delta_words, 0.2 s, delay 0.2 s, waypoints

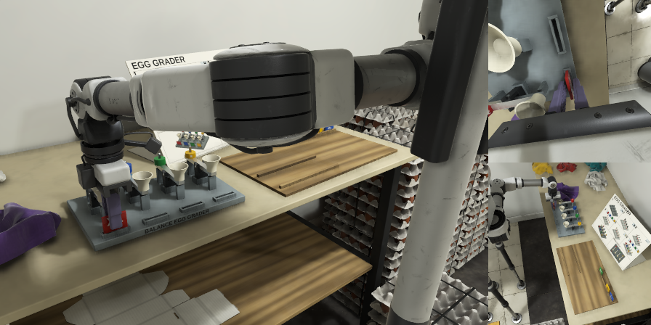R -235 375 614, 0 100 0, 58 0 -82, 15. Base. Camera 423, 0 39 92, 100 -1 0

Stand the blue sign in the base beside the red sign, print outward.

R up 17 B501500500
